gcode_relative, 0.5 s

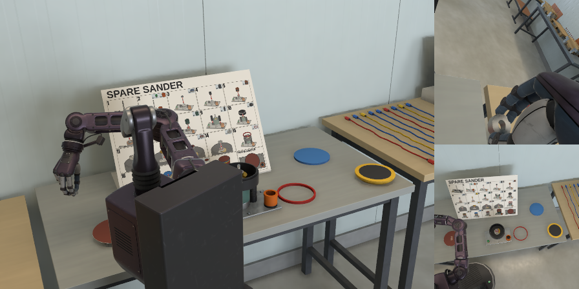R 454 -13 205, 0 0 -100, -50 87 0, 19, tips 13 22 104, 20 54 106, 5 54 105, -8 34 48, -18 34 44. Base. Camera -815 605 952, 65 -63 -42, -71 -71 -4

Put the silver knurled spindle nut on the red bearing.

G91 G1 X0.2 Y1.7 Z-0.1 A0.0 B0.0 C0.0 S4.3
M100 (base) 0.0 -15.1 -2.5
